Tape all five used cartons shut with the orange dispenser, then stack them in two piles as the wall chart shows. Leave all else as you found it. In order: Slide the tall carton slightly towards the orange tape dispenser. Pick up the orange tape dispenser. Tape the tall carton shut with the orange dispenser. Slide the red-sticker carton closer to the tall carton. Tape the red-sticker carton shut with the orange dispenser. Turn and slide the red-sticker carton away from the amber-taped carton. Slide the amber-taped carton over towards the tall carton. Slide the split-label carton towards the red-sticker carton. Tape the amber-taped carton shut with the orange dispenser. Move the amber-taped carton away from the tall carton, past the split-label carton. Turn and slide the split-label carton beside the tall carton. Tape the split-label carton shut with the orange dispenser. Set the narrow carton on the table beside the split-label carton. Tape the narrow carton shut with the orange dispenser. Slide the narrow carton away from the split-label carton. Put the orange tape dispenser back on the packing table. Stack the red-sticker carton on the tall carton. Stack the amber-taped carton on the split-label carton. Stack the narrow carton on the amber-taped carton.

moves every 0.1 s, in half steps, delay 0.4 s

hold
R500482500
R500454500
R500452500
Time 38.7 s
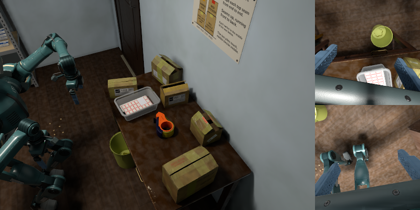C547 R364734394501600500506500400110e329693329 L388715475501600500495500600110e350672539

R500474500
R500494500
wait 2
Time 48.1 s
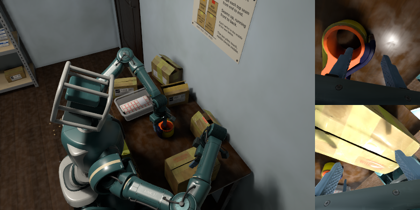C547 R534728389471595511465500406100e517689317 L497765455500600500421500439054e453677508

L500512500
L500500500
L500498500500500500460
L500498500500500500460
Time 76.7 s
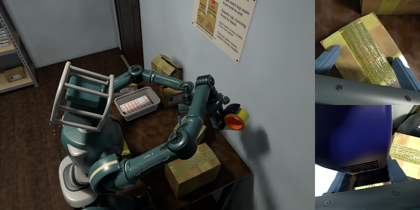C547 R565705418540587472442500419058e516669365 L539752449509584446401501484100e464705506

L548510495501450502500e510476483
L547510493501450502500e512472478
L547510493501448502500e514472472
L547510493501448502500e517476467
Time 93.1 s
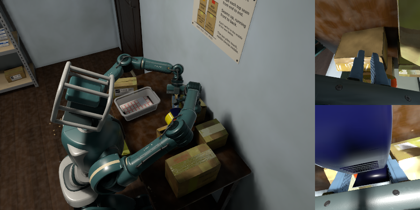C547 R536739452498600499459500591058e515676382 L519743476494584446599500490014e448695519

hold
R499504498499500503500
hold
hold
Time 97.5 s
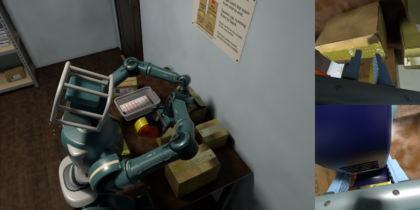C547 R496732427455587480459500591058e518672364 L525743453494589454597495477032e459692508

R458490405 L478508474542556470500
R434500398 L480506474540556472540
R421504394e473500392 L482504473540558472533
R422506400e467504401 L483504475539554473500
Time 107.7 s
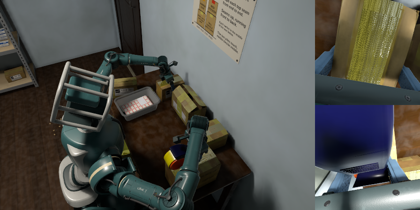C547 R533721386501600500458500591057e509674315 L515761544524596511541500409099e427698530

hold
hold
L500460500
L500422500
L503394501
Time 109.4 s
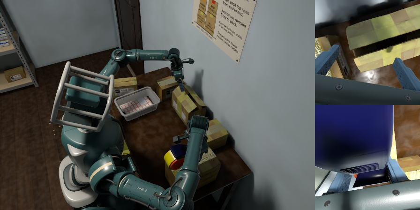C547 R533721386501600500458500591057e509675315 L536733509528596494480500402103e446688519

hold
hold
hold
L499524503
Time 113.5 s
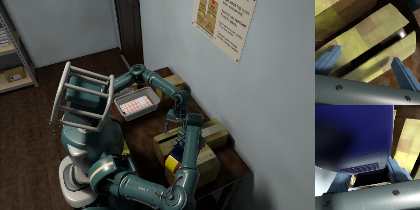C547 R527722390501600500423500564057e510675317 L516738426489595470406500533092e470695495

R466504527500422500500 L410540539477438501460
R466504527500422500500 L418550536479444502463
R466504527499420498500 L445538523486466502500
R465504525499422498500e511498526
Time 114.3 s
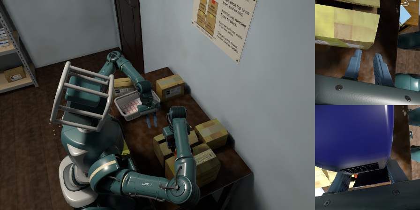C547 R513724401501600501410501457057e515676325 L487740439519584449406500466020e434696528

R466504527499422498500e512502534
R466504527499422498500e511502537
R466504527499422498500e511504537
R467504525499422498500e512508538
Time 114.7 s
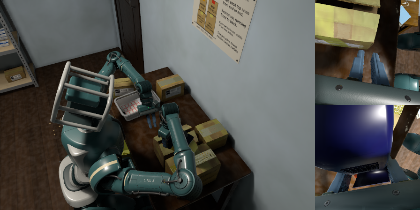C547 R505725407502600501453502412057e518676333 L488740439518584449406500465015e433696528

R467504525497422499500e511506541
R469502524497426499500e509506542
R479502517499452498500e504502526
hold
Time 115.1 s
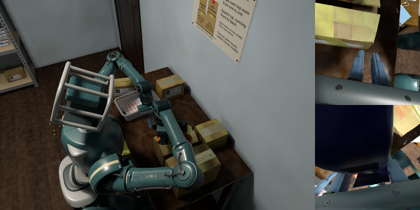C547 R499726412502600501501501400057e520676339 L488740439518584449406500466015e433697528

L500500500
hold
R500498500
hold
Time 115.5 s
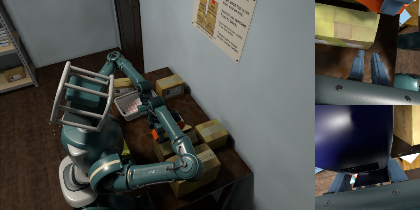C547 R494727416503600501543500410057e522678347 L488740439518584449406500466015e433696528

hold
R500498500
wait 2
R492520492
R486542486500498500500
R486554486
R489552489
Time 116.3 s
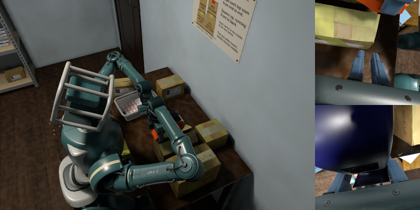C547 R494726416503600501542500409057e522678347 L488740439518584449406500466015e433697528

R493550494
R497546497
R500534500
R500522500
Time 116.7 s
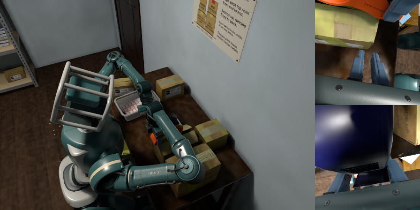C547 R491735414502600501543500410057e523682346 L488740439518584449406500466015e433697528

R500510500
hold
hold
hold
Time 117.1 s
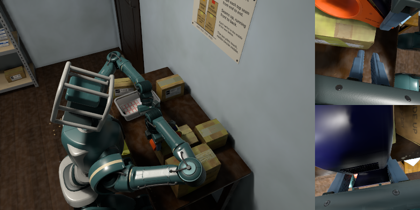C547 R491743413502600501543500410057e525685347 L488740439518584449406500466015e433697528

R500478500e495484498 L499502498
R500454500e490472496
R501440502e489470494 L499502498
R503440501e489474494
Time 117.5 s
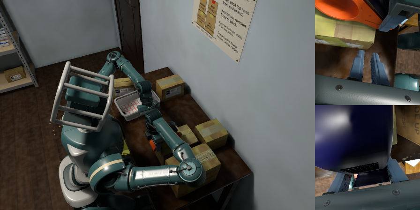C547 R491744414502600501543500410057e525686347 L488740439518584449406500466015e433697528

R514442507e491478495
R524448512e493484499
R520468511e496490502
R509488505
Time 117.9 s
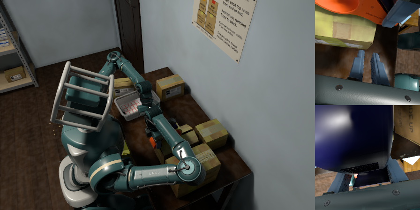C547 R491735414502600501543500410057e523680346 L487740439518584449406500466015e434697528

hold
hold
hold
hold
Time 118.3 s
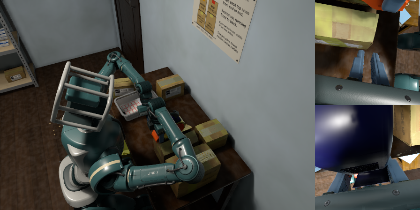C547 R494726415502600501543500410057e522678346 L487740439518584449406500466015e434697528

R502502499
hold
R500500500
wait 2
R492522497
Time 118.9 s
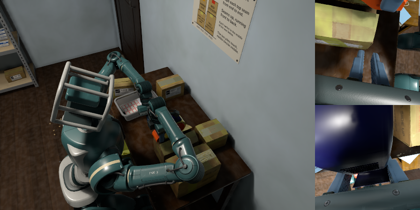C547 R494727415502600501543500410057e522678346 L487740439518584449406500466015e434697528

R484544494
R484554492
R489550494
R494548496
R497546499e506516504
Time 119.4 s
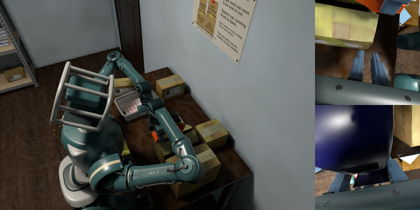C547 R493731415502600501543500410057e523680346 L487740439518584449406500466015e434697528

R500536500e503510503
R500524500
R500512500
hold
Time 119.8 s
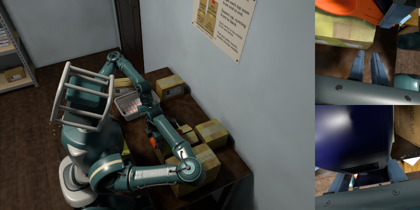C547 R491742414502600501543500410057e524684347 L487740439518584449406500466015e434697528

hold
hold
R500514500 L503500501
R505518502 L503502503
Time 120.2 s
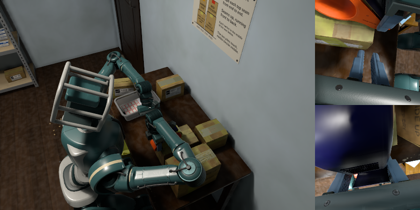C547 R491744414503600501543500410057e524685347 L487740439518584449406500466015e434697528

R510520504
R518520508
R531518513498500505500
R547518519
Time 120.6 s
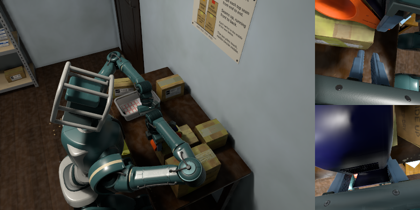C547 R492744414504600502543500410057e525685347 L488740439518584449406500466015e434697528

R553518523
R556518524497500503500
R556518524
R556518524e504510514
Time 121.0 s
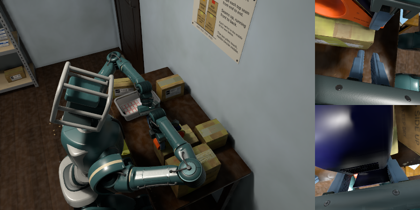C547 R498744417502600501543500410057e525687347 L488740439518584449406500466015e434697528

R555518523e504508514
R558518524497502503500e504510516
R558518524
R558518524
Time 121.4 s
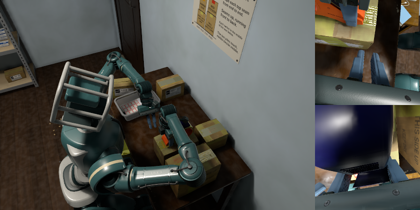C547 R507744422501600501543500410057e526689348 L488740439518584449406500466015e433697528

R557518522
R557518522499500503500 L506502493
R557518522 L524512464
R554516521496500502500 L540524436
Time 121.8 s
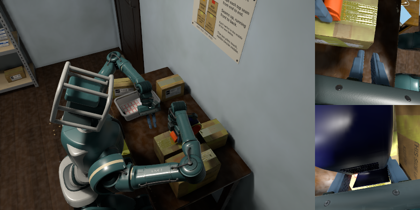C547 R518743427500600500543500410057e526689352 L488740439518584449406500466015e434697528

R538518512 L536538442
R519518503 L520544470e536510478
R512516502 L507530491e512506493
R519516503 L503514497
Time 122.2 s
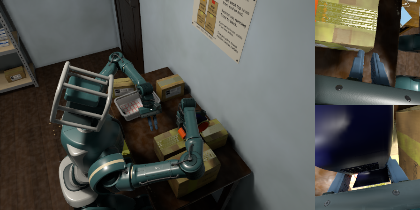C547 R530743433498600500543501410057e527691358 L492743432518584449406500466015e442697524

R531516511
R541514515
R546514518
R548514517498502501500
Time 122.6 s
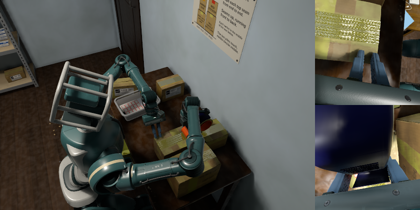C547 R532743434499600500543500410057e527692359 L494747428519584449406500466014e446697521

R546512518
R544502518501500497500
R529500512506500484500
R512502504514500470500
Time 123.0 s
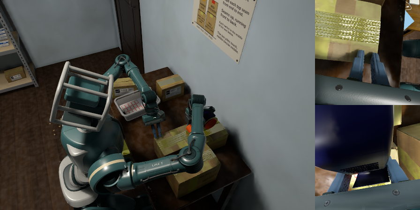C547 R540744437498600499543500410057e526693364 L494747428519584449406500466014e446697521

R503502501518500464500e503480449
R500504500518500464500
R498504501518500464500
R497506499516500465500
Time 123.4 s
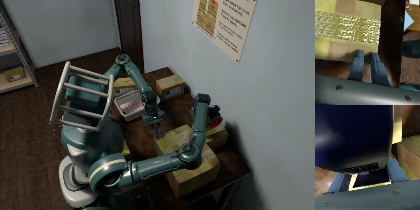C547 R547745440507600502542499409057e526693365 L494747428519584449406500465014e446697521

R500504500515498468500
R500504500514498472500
R500502500510500483500
hold
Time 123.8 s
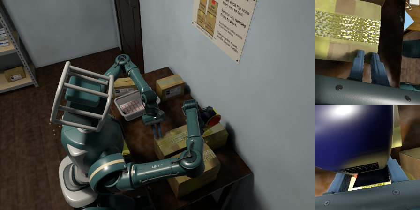C547 R546746440532594515542500409057e526690357 L494747428519584449406500465014e446697521

hold
R503480501 L500486500
R505458502 L499460507501498502507
R505442502 L484448535501488502500
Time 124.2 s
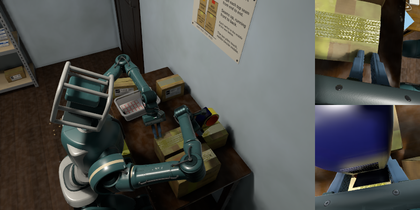C547 R546747440544587521543500410057e526690354 L494747428519584449406500465014e446697521

R503446501 L465460573504478505512
R503464503 L451478601505468507500
L445490614506464508509e374502550
L441494620506462508500e363508540
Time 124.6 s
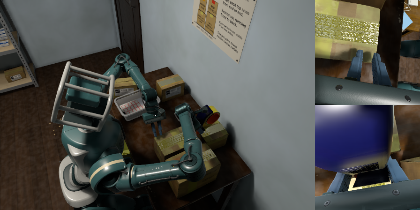C547 R547741440544587521542500409057e526688354 L494742429519584449407499464021e446696521

L441496620506462508510e361520530
L441498618506462510500e367530519
L441498620506462510510e370530504
L441500618506462510500
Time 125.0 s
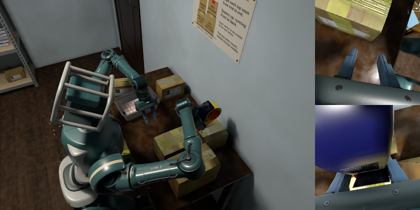C547 R547735440544587521543500410057e525686354 L483737453527587458420497441039e418695532

L440504620506462508510
L440510620506462508500
L440514620506462510509
L440518620506462510500
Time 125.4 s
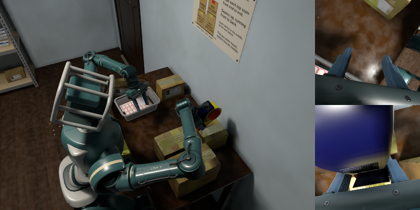C547 R547736440544587521543500409057e525686354 L470737478531590470439495421058e391701534

L440522620506462510510
L440526620506462510500
L440526620506462508510
L438524621506462508500e459522469
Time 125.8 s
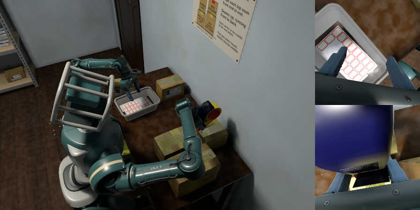C547 R547735440544587521543500409057e525686354 L458739502533593481463495407076e370711528

L439524619506462510509e471520477
L439526619506462510500
L442526611506466508500
L463514572504478505500
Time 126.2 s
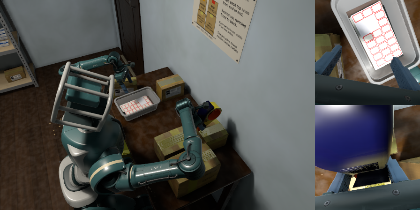C547 R547735440544587521542500409057e525686354 L447744524531595492486496401094e360714522

L486504528503492503500
hold
hold
hold
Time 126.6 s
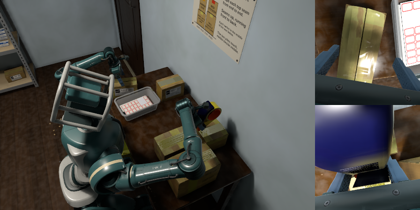C547 R547736440544587521542500409057e525686354 L435748547526597502512499401103e355717518

hold
L498524501
L496546502
L496552502e492508492
L498548501
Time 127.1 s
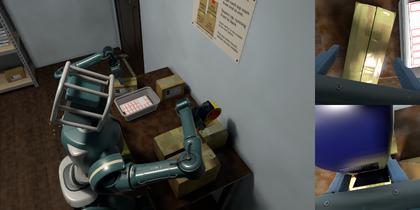C547 R547735440544587521542500409057e525685354 L434749548525597503513500401103e355717518

L500548500
L498546501
L500528500
hold
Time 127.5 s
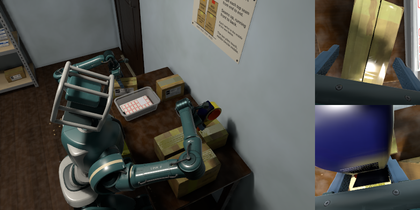C547 R547736440544587521542500409057e525686354 L434758549525597503513500401103e353718516

hold
L500500500500500500477
hold
hold
